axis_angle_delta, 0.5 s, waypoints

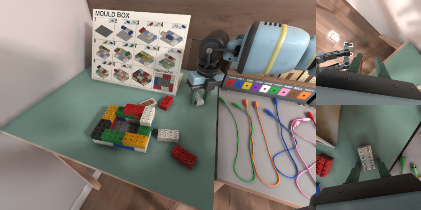R 577 -251 17, 0 0 -100, 6 -100 0, 45. L 378 401 151, 0 0 -100, 100 -5 0, 41. Base. Head -11 44. Camera 223 -16 370, 70 -14 -70, -20 -98 0

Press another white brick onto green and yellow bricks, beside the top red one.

right position: 0.0 0.0 0.7; gripper: 0.0
left position: 0.0 0.0 0.0
base: 0.0 0.0 0.0
